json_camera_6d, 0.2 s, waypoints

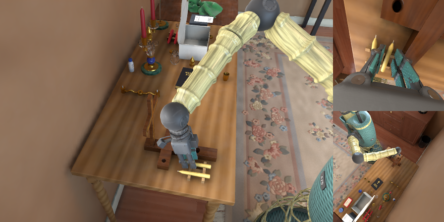R 83 177 903, 25 70 67, 21 -71 67, 28. Camera 818, -1 -69 -73
{"arm": {"position": [0.083, 0.177, 0.903], "rotation": [-0.945, 0.032, 0.326, 0.207, -0.714, 0.669], "gripper": 0.028}}

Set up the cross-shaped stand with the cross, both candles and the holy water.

{"arm": {"position": [0.083, 0.181, 0.907], "rotation": [-0.945, 0.036, 0.326, 0.204, -0.714, 0.670], "gripper": 0.028}}
